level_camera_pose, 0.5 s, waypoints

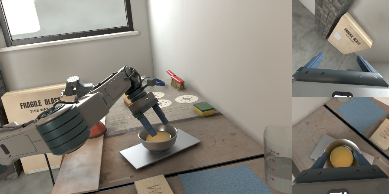R 3 402 821, 48 84 -27, -48 -1 -88, 86. L -1048 310 1582, -14 73 67, 69 -42 60, 110. Camera 496, -4 33 94, 99 11 0
R501601455548584473452499412086 L238577646486573567569458560110

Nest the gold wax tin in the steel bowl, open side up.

R500579456548584474453499412110 L238578646486573567568458560110
